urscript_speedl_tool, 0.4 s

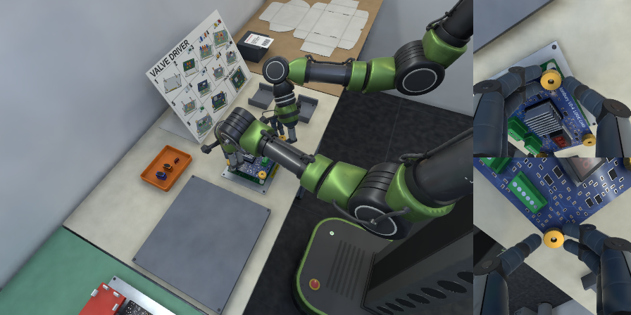R 120 718 593, 0 100 1, -45 -1 89, 26, tips 0 -22 145, 12 21 146, -12 21 147. L -53 718 507, 0 100 1, -48 -1 88, 26, tips 0 22 145, 12 -21 147, -12 -21 147. Base. Camera 766, -4 81 58, 100 5 0

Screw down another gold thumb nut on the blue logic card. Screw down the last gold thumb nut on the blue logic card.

speedl(in_tool([0.001, 0.001, -0.001, 0.01, 0.00, 0.03]), a=5) # right
rq_move(224) # right
set_thumb([0.000, 0.018, 0.000]) # right
set_index([0.000, -0.020, 0.000]) # right
set_middle([0.000, -0.013, 0.000]) # right
speedl(in_tool([0.002, -0.001, -0.001, 0.02, -0.01, 0.02]), a=5) # left
rq_move(220) # left
set_thumb([0.000, -0.013, 0.000]) # left
set_index([0.000, 0.013, 0.001]) # left
set_middle([0.000, 0.013, 0.000]) # left
set_base([0.000, 0.000, 0.000])
